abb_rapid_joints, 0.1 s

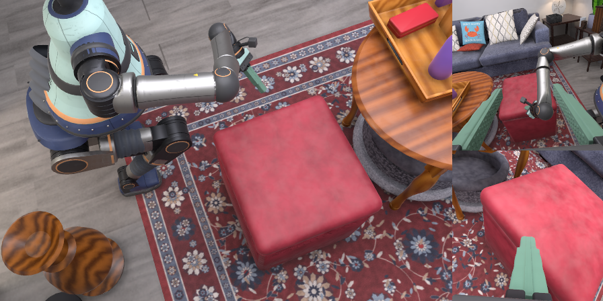R joints 83 16 -110 92 -129 105 120, 495 -188 541, 38 -64 -67, -70 -67 25, 0. L joints 77 35 -27 85 -59 89 -37, 450 96 952, -4 -94 -33, -99 7 -7, 80. Torso joints 18. Camera 200 -844 1641, 9 40 -91, 94 -35 -7
T_ROB_R: MoveAbsJ [82.8,16.2,-110.2,91.6,-129.4,105.2,120.3], vmax, fine, tool0;
T_ROB_R: g_MoveTo 0.0;
T_ROB_L: MoveAbsJ [77.4,34.6,-27.5,84.7,-59.2,88.7,-36.9], vmax, fine, tool0;
T_ROB_L: g_MoveTo 80.0;
Set_torso [18.5];

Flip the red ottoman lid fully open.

T_ROB_R: MoveAbsJ [79.2,6.3,-115.5,78.5,-125.8,102.6,127.8], vmax, fine, tool0;
T_ROB_R: g_MoveTo 0.6;
T_ROB_L: MoveAbsJ [77.6,34.6,-27.5,84.6,-59.1,88.7,-36.8], vmax, fine, tool0;
Set_torso [17.5];
